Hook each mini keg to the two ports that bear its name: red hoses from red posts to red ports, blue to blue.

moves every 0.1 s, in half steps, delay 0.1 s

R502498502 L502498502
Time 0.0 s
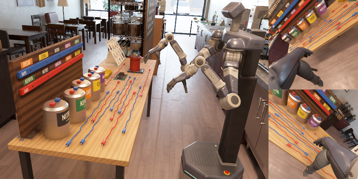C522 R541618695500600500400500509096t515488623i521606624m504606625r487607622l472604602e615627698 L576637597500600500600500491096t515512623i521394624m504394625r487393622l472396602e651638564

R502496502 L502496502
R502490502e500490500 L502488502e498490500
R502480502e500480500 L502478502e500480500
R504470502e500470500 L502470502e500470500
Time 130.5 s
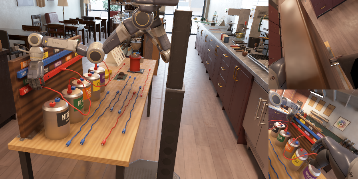C522 R478583666459588476416453473027t515526624i521567625m504568625r488568621l472570609e563587637 L374612533495592540495460592009t511463623i520439626m502438627r487440622l472446609e453568545

L500500502500500502500t504508501i501495499m501496498r500492499l500489500
Lt504511501i501493499m501495499r500493499l500489500
Lt504512501i500493499m501495499r500494500l501493500
L502498500t501507500i500496500m501497500r500498500
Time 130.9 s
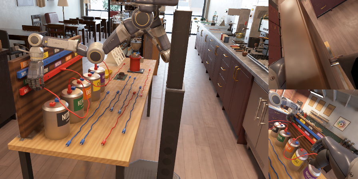C522 R478583666459588476416453472027t515526624i521567625m504568625r488568621l472570609e563587637 L374612534494592540495460592022t515471624i521434625m504434625r487433621l472433609e453568545

Lt500501500i500500501m500499500
L506494497
L511478493500502502500i500501500m500501500
L519460484498506502500
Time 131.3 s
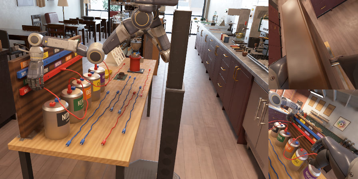C522 R478583666459588476416453472027t515526624i521567625m504568625r488568621l472570609e563587637 L374611533494592540496460592027t515474624i521432626m504432625r487431621l473431609e453568545

L532446481499510506500
L545440484499516510500
L556446493497522512500
L560454499497526514500
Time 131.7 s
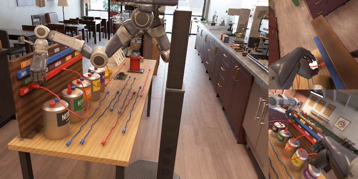C522 R478583666459588476416453472027t515526624i521567625m504568625r488568621l472570609e563587637 L381600530492592539507461592027t515474624i521433625m504433625r487431621l473431609e458573544

L562462500502530520500
L564466502504532526500
L564472502501534532500
L560480501497538536500
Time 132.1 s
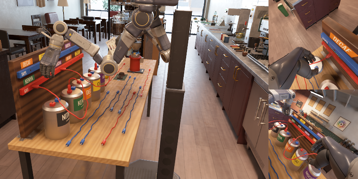C522 R478583666459588476416453472027t515526624i521567625m504568625r488568621l472570609e563587637 L395591530485590542535465587027t515474624i521432625m504433625r487431621l473431609e470584543

L558490503493536539500
L555494505490534539500
L555496505484532540500
L555496505480530540500
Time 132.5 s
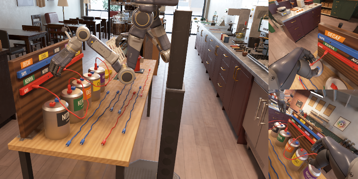C522 R478583666459588476416453472027t515526624i521567625m504568625r488568621l472570609e563587637 L407589531471586542565486574027t515474624i521432625m504433625r487431621l473431609e493594541

L557496507475530538500
L559496507473532535500
L557496505472534527500
L554494501474534520500
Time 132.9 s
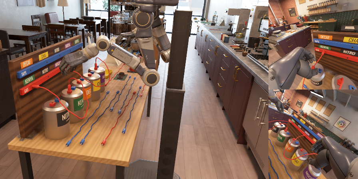C522 R478583666459588476416453472027t515526624i521567625m504568625r488568621l472570609e563587637 L417589532458584535580516558027t515474624i521432625m504433625r487431621l473431609e524595538

L550494499477534514500
L544494498482534506500
L540494498486536501500
L540496498488540499500
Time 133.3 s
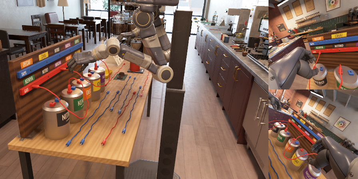C522 R478583666459588476416453472027t515526624i521567625m504568625r488568621l472570609e563587637 L430587532458585531590534528027t515474624i521432625m504433625r487431621l473431609e540590538

L544494496490544499500
L548490496492548501500
L552490497493550507500
L556490497489552511500
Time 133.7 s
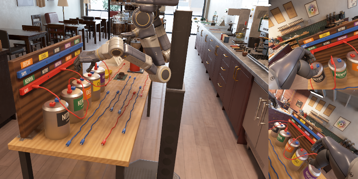C522 R478583666459588476416453472027t515526624i521567625m504568625r488568621l472570609e563587637 L440585531469588537593535494027t515474624i521432625m504433625r487432621l473431609e537591539

L558490497485550515500
L556492497484546520500
L550494499484540522500
L540496500486532519500
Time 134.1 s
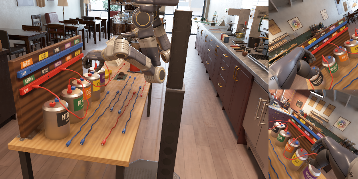C522 R478583666459588476416453472027t515526624i521567625m504568625r488568621l472570609e563587637 L451583531471588537581543461026t515474624i521432625m504433625r487432621l473431609e531593541

L524498500493518511500
hold
hold
hold
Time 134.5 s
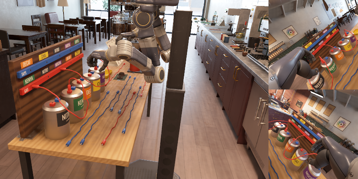C522 R478583666459588476416453472027t515526624i521567625m504568625r488568621l472570609e563587637 L457583530468587536570548447026t515474624i521432625m504433625r487432621l473431609e531593542

hold
B500500501
B498495510
L502500500 B495487526
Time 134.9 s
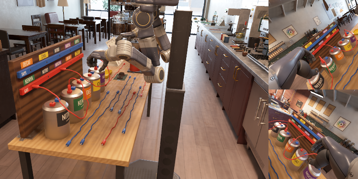C522 R478583666459588476416453472027t515526624i521567625m504568625r488568621l472570609e563587637 L456583530468588537570548447026t515474624i521432625m504433625r487432621l473431609e530593542

B493479543
B491473555
B490470560
B490472557
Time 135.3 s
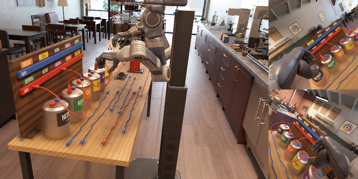C522 R473583665462588471420453462027t515526624i521567625m504568625r488568621l472570609e561587648 L468583528464587533576548456026t515474624i521432625m504433625r487432621l473431609e540593549

B492476549
B494483535
B497492517
hold
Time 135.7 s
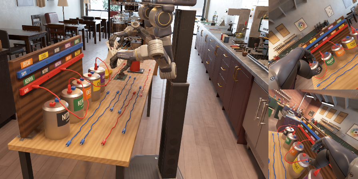C522 R467583666467588465427453450027t515526624i521567625m504568625r488568621l472570609e556587661 L484582530459588526582548468026t515474624i521432625m504433625r487432621l473431609e551593560

hold
hold
hold
hold
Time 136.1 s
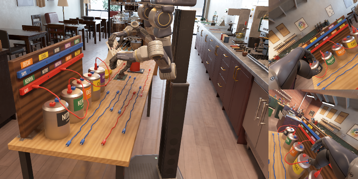C522 R467583664467588466427453450027t515526624i521567625m504568625r488568621l472570609e556587661 L483583528460587527582548468026t515474624i521432625m504433625r487432621l473431609e551593560

hold
hold
hold
hold
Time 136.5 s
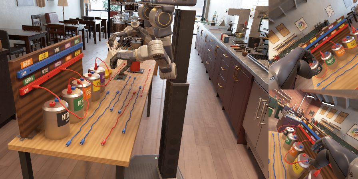C522 R467583665467588465427453450027t515526624i521567625m504568625r488568621l472570609e556587661 L483583529460588526582547468026t515474624i521432625m504433625r487432621l473431609e551593560

R507536532499494486500r500498500l500498500
R512574567497490470500t501509498i500496499m500498499e469508551
R512584585497496468500t500502500i500498500m500497500r500498500l500498500e483498560
R512580591499508472500t501509498i500496499m500498499
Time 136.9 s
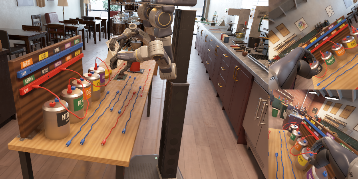C522 R469594674481591463423463448021t515530623i521565625m504567625r488566621l472568609e552588666 L483583529460587527582548468026t515474624i521432625m504433625r487432621l473431609e551593560

R514576591502522480500t502520493i499490497m500494498
R518574589507536485500t500501500i499500500m499500500
R519572581511546489500t500506499i500497500m500498500
R518572569513548493500t499486505i501506503m500502502
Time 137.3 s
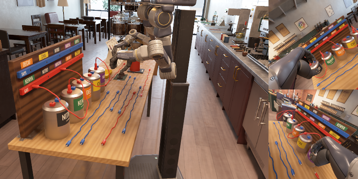C522 R473611695488594467409476465008t516540621i520561624m504564624r488566621l472568609e553587672 L483583529460588526582547468026t515474624i521432625m504433625r487432621l473431609e551593560

R518576563515550493500t499490503
R517580559519550490500i500504501
R515590557523546490500
R513598553523542490500
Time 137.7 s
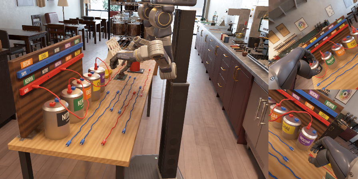C522 R476630710485598485401485499020t515530624i521565626m504565625r488566621l472568609e552589659 L483583529460588526582548468026t515474624i521432625m504433625r487432621l473431609e552593560

R499606538521532490500
R480610526519522490500
R453604516513512493500
R433592510508504495500
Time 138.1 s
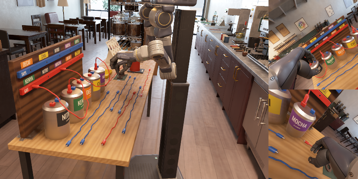C522 R475654718491600502402491519021t515529625i521565625m504565625r488565621l472568609e548591652 L483583529459588526582548468026t515474624i521432625m504433625r487432621l473431609e552593560

R424564507502500498500
R426538503496498498500
R424522505490498501500e333498491
R419514509486496501500e351484520
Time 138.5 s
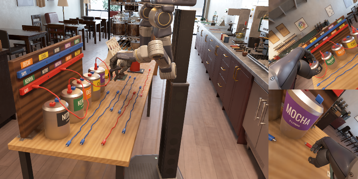C522 R460666720493600502402493520021t515529625i521565625m504565625r488565621l472568609e522596651 L483583529460588526582548468026t515474624i521432625m504433625r487432621l473431609e551593560

R431504514490496501500e397480536
R457500512492498501500
R480500506
hold
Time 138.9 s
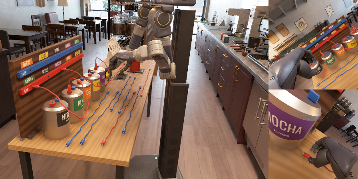C522 R445668722492599492402493518021t515529625i521565625m504565625r488565621l472568609e497592656 L483583529460588526582547468026t515474624i521432625m504433625r487432621l473431609e551593560

hold
R500498498
hold
R500514500
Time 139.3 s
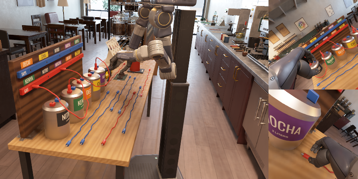C522 R445668722492599493402493518021t515529625i521565625m504565625r488565621l472568609e496592657 L483583529460588526582547468026t515474624i521432625m504433625r487432621l473431609e551593560

R500540500500502502500
R500544500
R502532500500502500500
R502520500
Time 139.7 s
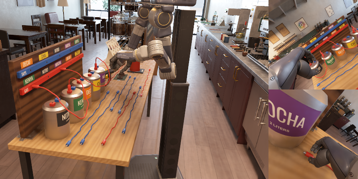C522 R444676722491599493402493519021t515529625i521565625m504565625r488565621l472568609e495591660 L483583529460588526582547468026t515474624i521432625m504433625r487432621l473431609e551593560

R502514500
R502510498
Rt500506500i500495500m500495500r500496500l500495500
hold
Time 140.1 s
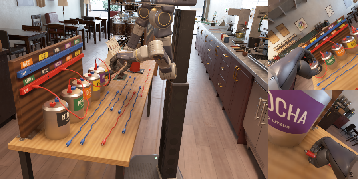C522 R444678722491599493402493520021t515529624i521565625m504565625r488565621l472567609e494590662 L483583529459588526582548468026t515474624i521432625m504433625r487432621l473431609e551593560

Rt500506500i500494500m500495500r500495500l500494500
Rt500502500m500494500r500495500l500494500
Rt501510497i500496499m500498499r500494500l500495500
R502508498t502521492i499491496m500496497
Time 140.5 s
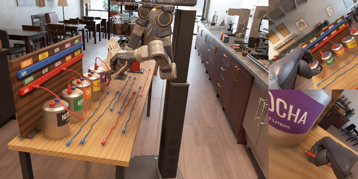C522 R444678722492599493402493520015t515530625i521560626m504559626r488559621l472559609e494590662 L483583529459587527582548468026t515474624i521432625m504433625r487432621l473431609e551593560

Rt503532487i499486494m500494496
Rt503530487i499484493m500492496
Rt503529488r500498500l500499500
hold
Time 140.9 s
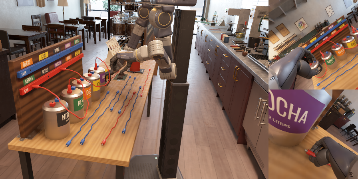C522 R444678722492599493402493519012t515534624i521561625m504560625r488556621l472557609e494590662 L483583529460588526582548468026t515474624i521432625m504433625r487432621l473431609e551593560

Ri500483494
hold
hold
R500488498
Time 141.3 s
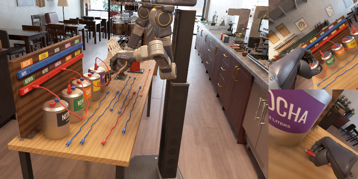C522 R444678722492599493402493519011t515534624i522561626m503560625r487555622l472557609e494590662 L483583529459588526582548468026t515474624i521432625m504433625r487432621l473431609e551593560

R506470499
R532458503
R561454506
R577446503497496494500
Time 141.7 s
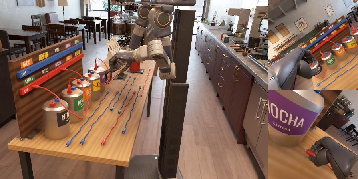C522 R447673722492599493402493519011t516535624i522561626m503560625r487556622l472557609e497592658 L483583529460588526582547468026t515474624i521432625m504433625r487432621l473431609e551593560

R578442495497492486500e540510478
R556446477501486486500
R532454459505484488500
R517456448509482489500
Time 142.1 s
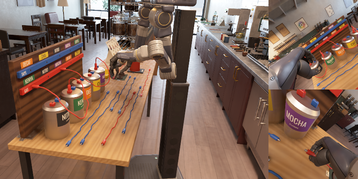C522 R462661721499600493401500513011t516535624i522561626m503560625r487556622l472557609e508595653 L483583529460588526582547468026t515474624i521432625m504433625r487432621l473431609e551593560

R509456441511480489500
R502456434511480491500
R499456428511478491500
R499454418513474491500
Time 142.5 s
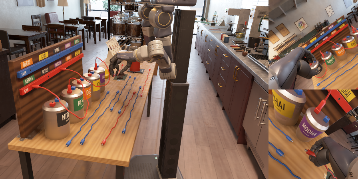C522 R464651708509600502400509499011t516535624i522561626m503560625r487556622l472557609e537594654 L483583529460588526582547468026t515474624i521432625m504433625r487432621l473431609e551593560

R496450408515470493500
R497446404518470494500
R499444404520470498500
R499446406520470502500
